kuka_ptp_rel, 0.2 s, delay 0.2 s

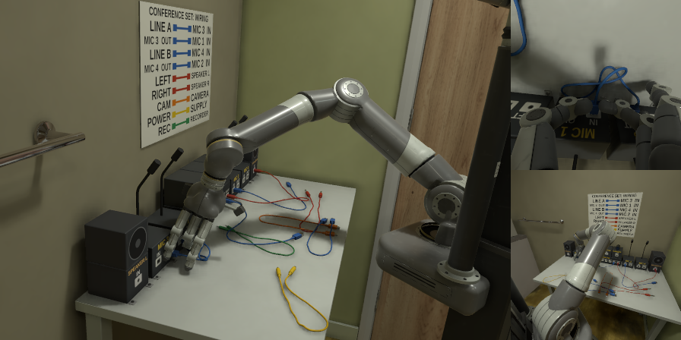R joints -15 54 64 89 -83 69 -56, 462 544 36, 21 19 -96, -66 75 1, 9, tips 0 -18 158, 30 94 176, 0 14 160, -30 94 176. Torso joints 563. Camera -430 1059 574, 74 -60 -30, -61 -79 7

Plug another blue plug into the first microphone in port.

GRIP(0.0)
